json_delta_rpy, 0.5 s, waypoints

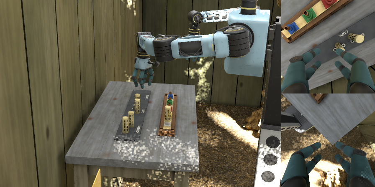R 339 -382 179, 0 0 -100, 86 -50 0, 34, tips 18 -25 131, 19 25 131, -19 25 131, -19 -26 131. L 513 -40 120, 0 -1 -100, 33 94 0, 36, tips 19 26 131, 19 -26 131, -19 -26 131, -19 26 131. Base. Camera -30 1675 734, 29 -89 -35, -95 -31 1

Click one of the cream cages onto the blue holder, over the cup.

{"right": {"position": {"x": 0.2, "y": -0.1, "z": -0.3}, "rotation": {"roll": 0.0, "pitch": 0.1, "yaw": 0.0}, "grip": 0.32, "thumb": {"thumb_x": 0.0, "thumb_y": 0.0, "thumb_z": 0.1}, "index": {"index_x": 0.0, "index_y": -0.1, "index_z": 0.1}, "middle": {"middle_x": 0.0, "middle_y": -0.3, "middle_z": 0.0}, "ring": {"ring_x": 0.0, "ring_y": 0.5, "ring_z": 0.0}}, "left": {"position": {"x": 30.6, "y": 35.7, "z": -19.6}, "rotation": {"roll": 0.6, "pitch": -0.2, "yaw": 0.0}, "thumb": {"thumb_x": 0.0, "thumb_y": -0.6, "thumb_z": -0.1}, "index": {"index_x": 0.0, "index_y": -0.1, "index_z": -0.1}, "middle": {"middle_x": 0.0, "middle_y": -0.1, "middle_z": -0.1}, "ring": {"ring_x": 0.0, "ring_y": 0.1, "ring_z": -0.1}}, "base": {"forward": -0.1, "left": 0.1, "turn_left": 0.0}}
